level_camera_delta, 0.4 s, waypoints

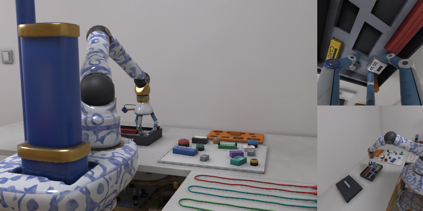R -69 366 1569, 3 100 7, 36 -8 93, 53, tips 0 -35 146, 29 19 146, -29 18 146. Base. Camera 401, 0 15 99, 100 1 0

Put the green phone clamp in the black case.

R502483499500500500502t500500500i501499500m499500500 B500500500
